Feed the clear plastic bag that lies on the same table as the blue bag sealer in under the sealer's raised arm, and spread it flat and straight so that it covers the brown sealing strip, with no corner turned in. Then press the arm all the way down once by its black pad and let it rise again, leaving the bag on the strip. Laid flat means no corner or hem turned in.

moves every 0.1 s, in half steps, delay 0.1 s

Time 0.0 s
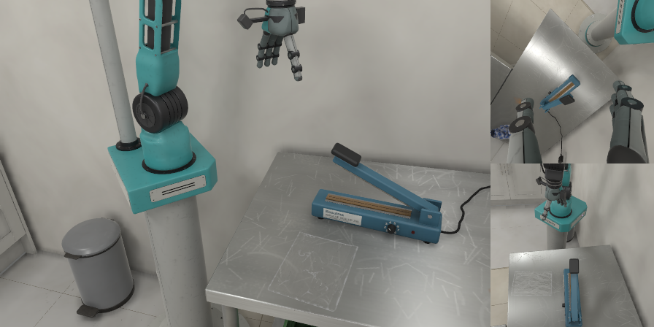C529 R513561464500600500455500589106t500436622i519562623m500562623r481562623

hold
R504510494500504500500t500503500i500496500m500496500r500496500
R512526483500512500500t500507500i500493500m500493500r500493500
R519548471500520500500t500510500i500490500m500490500r500490500
R527568459500528500500t500511499i500490499m500490499r500490499
R529580453500534500500t500509499i500489499m500489499r500489499
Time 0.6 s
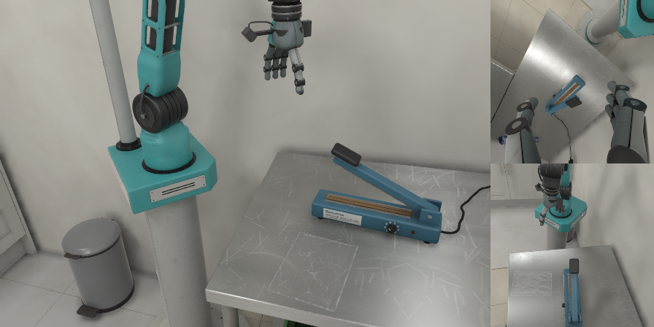C529 R516568459500600500465500594095t500444622i519554624m500554624r481554624

R527584454500536500500t500508500i500489500m500489500r500489500
R523586454500536500500t500506500i500489500m500489500r500489500
R519588456500536500500t500506500i500489500m500489500r500489500
R513590458499536498500t500507500i500495500m500495500r500495500
R511588462499534498500t500508499i500496500m500496500r500496500
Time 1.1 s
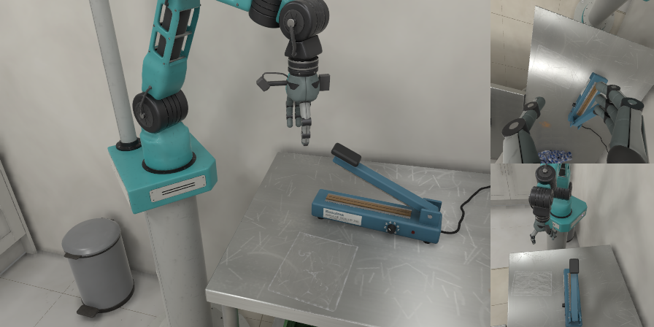C529 R523592446499600500499500600069t500454622i519538623m500538623r481538623

R507590463500534500500t500509499
R503596463500538500500t500502500i500496500m500496500r500496500
R499598465500538500500t500511500i500491500m500491500r500491500
R495598467500538500500t500501500i500499500m500499500r500499500
R492590473499534498500t500503500
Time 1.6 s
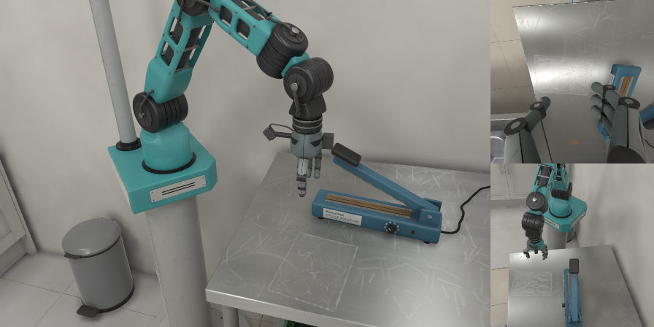C529 R524619436500600501533500594054t500463622i519532623m500532623r481532623

R490578478499530498500
R491560485500524500500
R493542490500516500500
R497522495498508501500i500501500m500501500r500501500
hold
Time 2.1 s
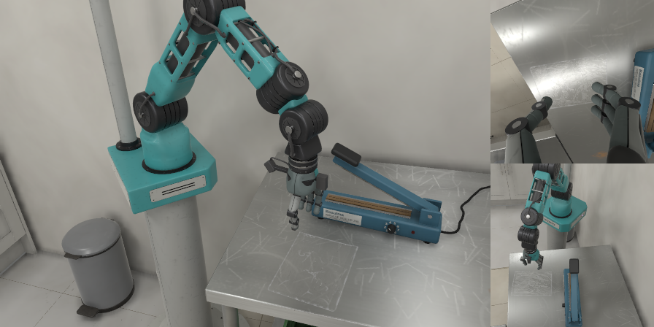C529 R522635431500600500553500585056t500464622i519534623m500534623r481534623

R500500500
hold
hold
R505510496
R512530488
R519554480
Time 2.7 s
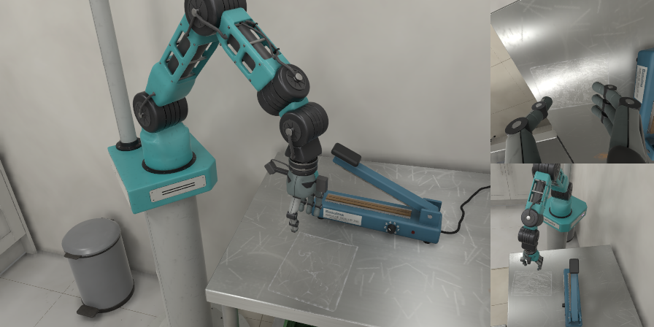C529 R522636431500600500554500584056t500464622i519534623m500534623r481534623

R527572474502502499500
R527580474
R523580478499500498500
R514568487
R506552495
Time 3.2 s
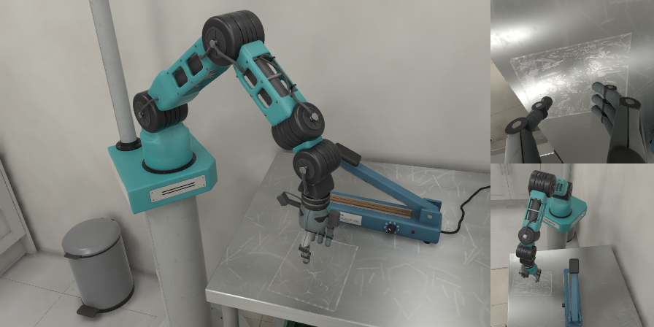C529 R528656425500600500555500584056t500464622i519534623m500534623r481534623

R500532500
R501512502
R500502500
R500500500
hold
R500502500
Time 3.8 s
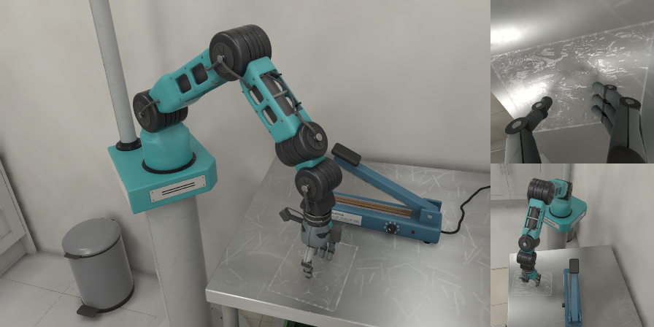C529 R529664424500600500555500584056t500464622i519534623m500534623r481534623

R500508500
R500512500
R500510500
R500510500
R500512500
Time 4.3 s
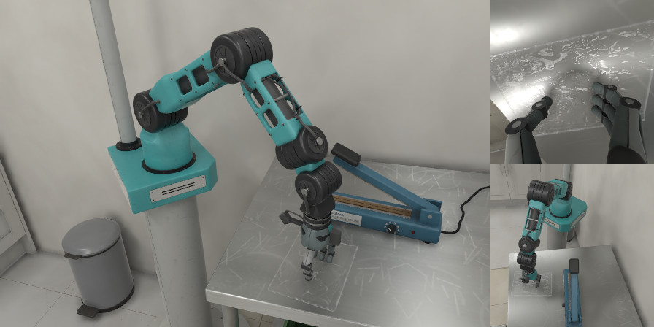C529 R529666424500600500555500584056t500464622i519534623m500534623r481534623

R500500500
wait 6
R498502501
R498504501
R493506503501504502500
R481506507501512502500
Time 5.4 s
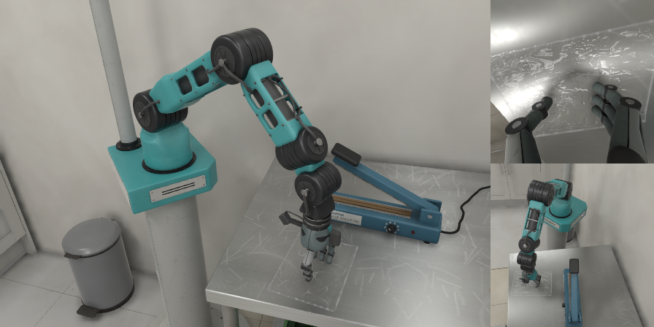C529 R529666424500600500555500584056t500464622i519535623m500535623r481535623

R465506510501522502500
R453506513500530500500
R446506517500536500500
R444506518501538502500
R441506517501538502500
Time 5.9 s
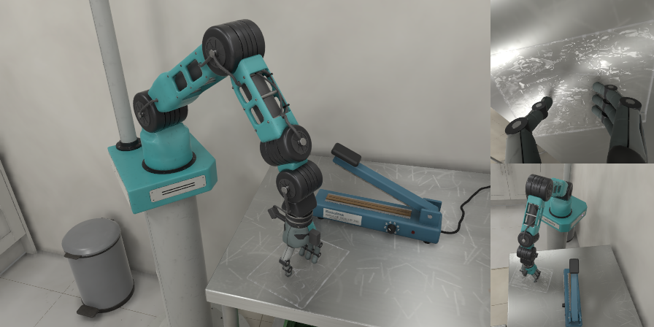C529 R520666427500600500572500570056t500464622i519535623m500535623r481535623

R441506517501538502500
R442506518501538502500
R442506518500538500500
R442506518500534500500
R441506519501530502500
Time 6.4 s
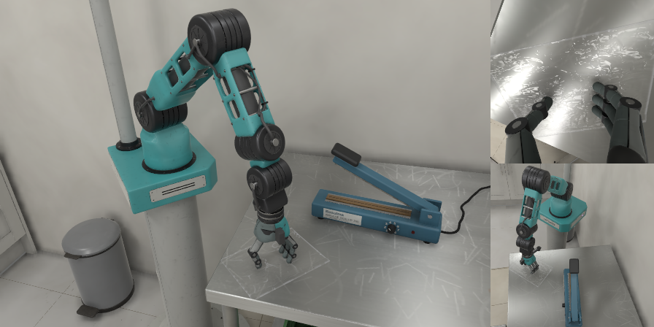C529 R503666431500600500593500538056t500464622i519535623m500535623r481535623

R448506516501524502500t500499500
R459506512500516500500
R476506509i500499501
R490506502501502502500
hold
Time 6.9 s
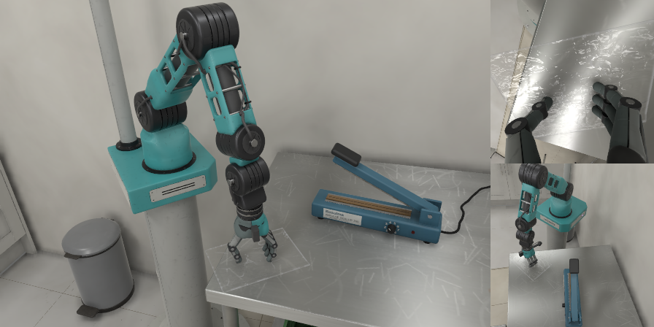C529 R493666435500600500597500523056t500464622i519535623m500535623r481535623

R498506501
hold
R498492501500502496500
R496472502500506487500i500498500
R489456501500508476500i500499499
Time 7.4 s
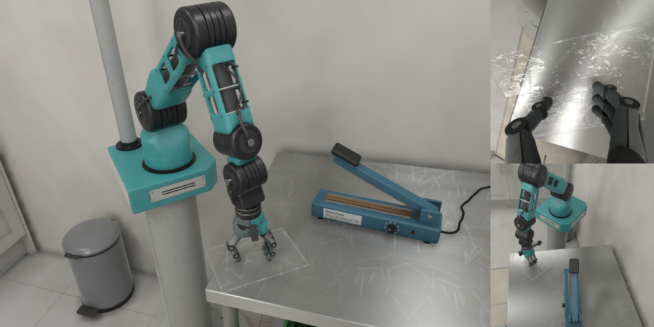C529 R492665435503600501597497522056t500464622i519535624m500535623r481535623

R477448502500512462500i500500499
R456458505502514453500
R437480508502516448500i500501500
R427494510501516446500
R425498511501516446500
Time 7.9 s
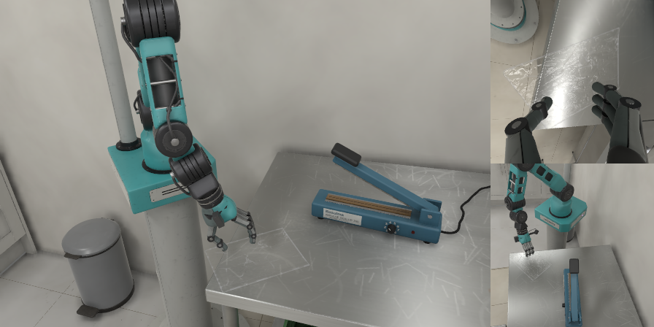C529 R482655436542591499590458510056t500464622i519534623m500535623r481535623

R425498511502516448500
R425500509501516446500
R425500509501518446500
R425502509499518447500
R437524512498514454500
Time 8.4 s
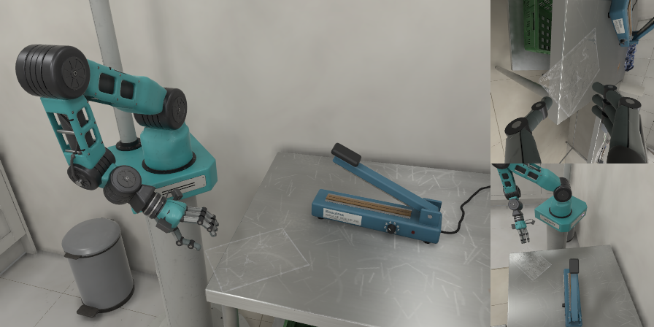C529 R462655439580559491559420497056t500464622i519534623m500535623r481535623

R457556516500508467500
R485572516500504482500
R510576511
R530556503
R547528496500500500500
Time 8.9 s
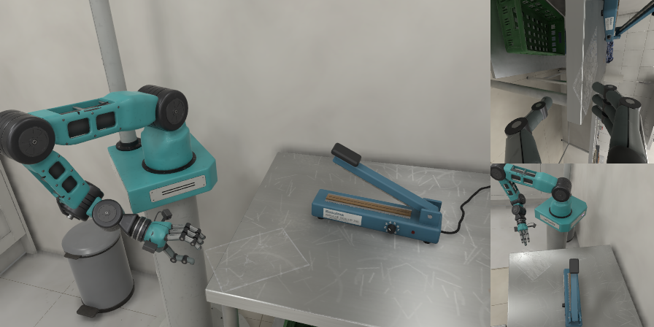C529 R456668442590541485541409494056t500464622i519534623m500535623r481535623

R550508494
R544502495
R529500495
hold
hold
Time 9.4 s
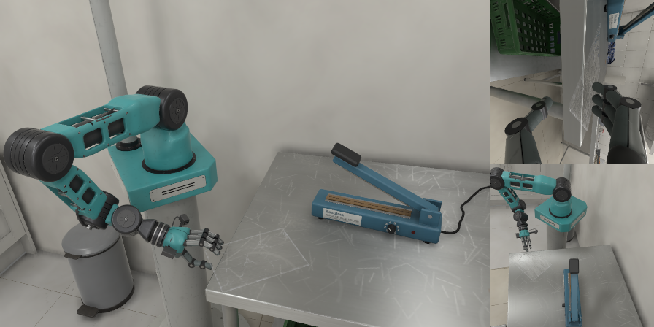C529 R467672441590541486541409494056t500464622i519534623m500535623r481535623

Rt500501500
R500498500t500504500i500496500m500496500r500496500
R500496500t500505500i500495500m500495500r500495500
R500494500t500505500i500495500m500495500r500495500
R500494500t500505500i500495500m500495500r500495500
R500496500t500505500i500495500m500495500r500495500
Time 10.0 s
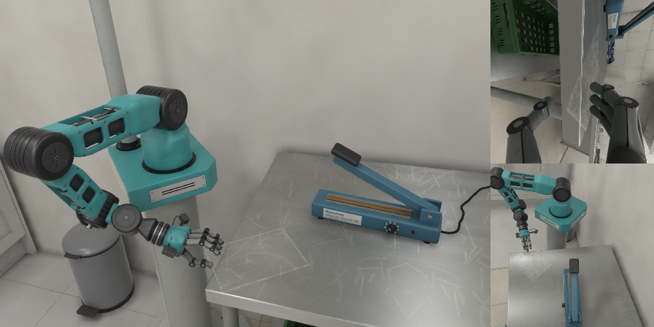C529 R468671441590541485541409494049t500467622i519531623m500531623r481531623

R500496500t500505500i500495500m500495500r500495500
R500496500t500505500i500495500m500495500r500495500
R500496500t500505500i500495500m500495500r500495500
R500494500t500505500i500495500m500495500r500495500
R500494500t500505500i500495500m500495500r500495500
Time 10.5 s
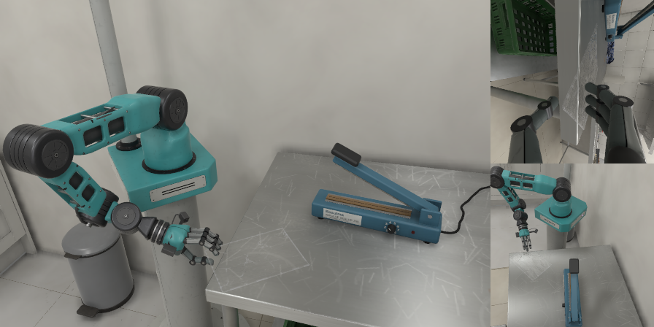C529 R468670441590541485541409494038t500473622i519525623m500525623r481525623

R500496500t500505500i500495500m500495500r500495500
R500496500t500505500i500495500m500495500r500495500
R500494500t500505500i500495500m500495500r500495500
R500494500t500505500i500495500m500495500r500495500
R500496500t500505500i500495500m500495500r500495500
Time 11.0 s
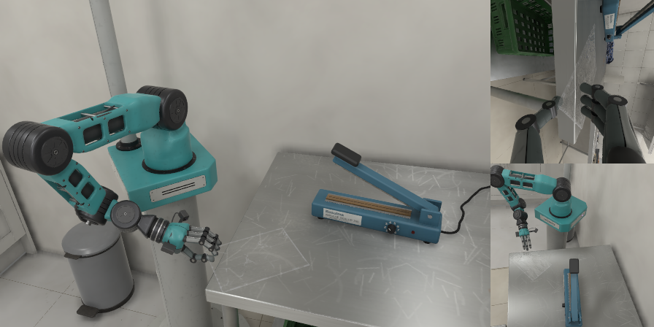C529 R468669441590541485541409494023t500480622i519517623m500517623r481517623

R500496500t500505500i500495500m500495500r500495500
R500496500t500505500i500495500m500495500r500495500
R500496500t500505500i500495500m500495500r500495500
Rt500505500i500495500m500495500r500495500
Rt500505500i500495500m500495500r500495500
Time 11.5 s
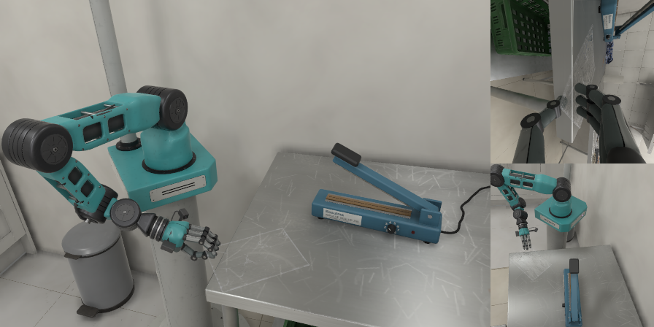C529 R468667441590541485541409494011t500486622i519511623m500511623r481511623

Rt500505500i500495500m500495500r500495500
Rt500505500i500495500m500495500r500495500
Rt500505500i500495500m500495500r500495500
Rt500505500i500494500m500494500r500494500
Rt500506499m500493499
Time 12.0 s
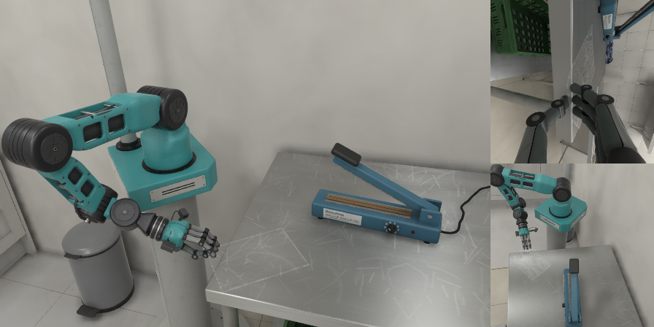C529 R468667441590541485541409494000t500491622i519504624m500506624r481504624

Rt500503498i500498499m500496498r500499499
Rt500508497i500497498m500493497r500497498
Rt500509496i500497498r500497498
Rr500497499
hold
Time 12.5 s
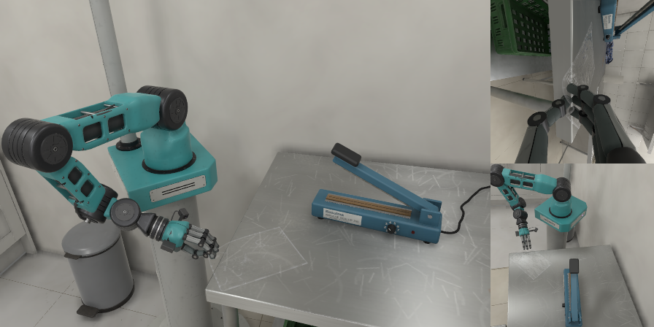C529 R468667441590541485541409494000t500492623i519500623m500506625r481500622

R504496498m500492497
R514486496502496504500
R525472493503490507500
R539458488502488513500
R555450485502488519500
